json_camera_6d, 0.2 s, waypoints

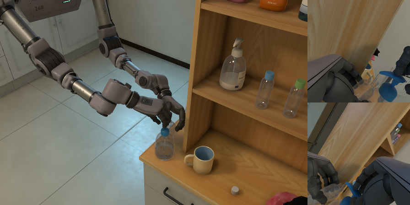R 32 70 1120, 37 74 57, 92 -21 -33, 15, tips 15 32 124, 22 61 125, 5 62 125, -12 62 122, -31 63 109. L 74 99 1199, -22 91 -35, -96 -15 22, 33, tips 15 -21 124, 22 -69 125, 5 -69 125, -13 -68 122, -32 -65 110. Base. Camera 1837, 0 -78 -63
{"right": {"position": [0.032, 0.070, 1.120], "rotation": [0.126, -0.644, 0.754, 0.920, -0.208, -0.331], "gripper": 0.015, "thumb": [0.015, 0.032, 0.124], "index": [0.022, 0.061, 0.125], "middle": [0.005, 0.062, 0.125], "ring": [-0.012, 0.062, 0.122], "little": [-0.031, 0.063, 0.109]}, "left": {"position": [0.074, 0.099, 1.199], "rotation": [-0.148, -0.382, -0.912, -0.964, -0.149, 0.219], "gripper": 0.033, "thumb": [0.015, -0.021, 0.124], "index": [0.022, -0.069, 0.125], "middle": [0.005, -0.069, 0.125], "ring": [-0.013, -0.068, 0.122], "little": [-0.032, -0.065, 0.110]}, "base": [0.000, 0.000, 0.000]}

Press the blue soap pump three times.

{"right": {"position": [0.028, 0.086, 1.135], "rotation": [0.127, -0.646, 0.753, 0.923, -0.200, -0.327], "gripper": 0.015, "thumb": [0.015, 0.032, 0.124], "index": [0.022, 0.061, 0.126], "middle": [0.005, 0.062, 0.126], "ring": [-0.012, 0.062, 0.122], "little": [-0.031, 0.063, 0.109]}, "left": {"position": [0.074, 0.099, 1.199], "rotation": [-0.136, -0.377, -0.916, -0.966, -0.155, 0.207], "gripper": 0.018, "thumb": [0.016, -0.034, 0.122], "index": [0.023, -0.064, 0.124], "middle": [0.005, -0.065, 0.124], "ring": [-0.013, -0.065, 0.121], "little": [-0.032, -0.066, 0.110]}, "base": [0.000, 0.000, 0.000]}
